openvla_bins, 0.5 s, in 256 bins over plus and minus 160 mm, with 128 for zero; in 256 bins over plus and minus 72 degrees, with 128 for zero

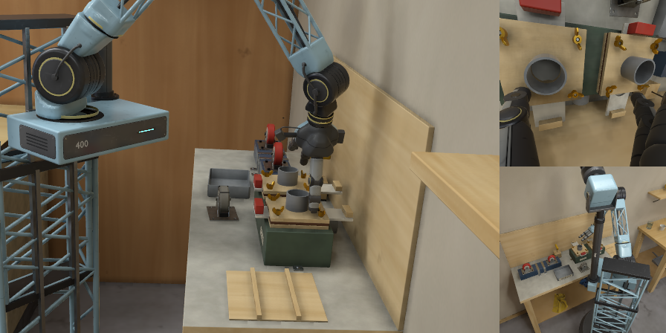R 149 34 1593, -9 79 60, -5 -61 79, 152, tips 0 -96 174, 30 125 157, 0 91 178, -30 123 158. Camera 672, 6 -95 -30

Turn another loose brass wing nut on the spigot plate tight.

140 137 102 129 116 124 255 128 129 129 128 128 128 128 128 128 128 128 128
